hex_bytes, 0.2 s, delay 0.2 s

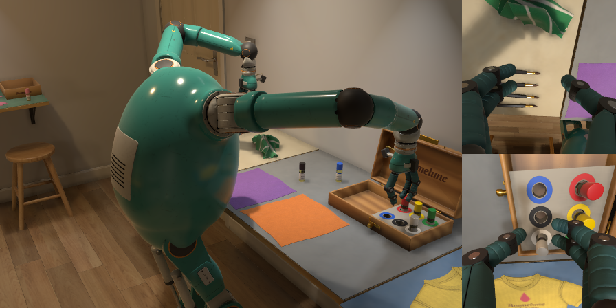R 478 678 1308, 1 100 1, 86 -1 51, 31, tips 0 -25 146, 12 24 147, -12 24 147. L 57 594 1942, 0 100 1, 51 1 -86, 56, tips 0 37 145, 12 -36 146, -12 -36 146. Base. Camera 796, -1 37 93, 100 2 0

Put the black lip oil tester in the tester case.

AC97EB819800800800BFD8008008008008008008008008008008008008008008008F8800800800800800800800800800800800800
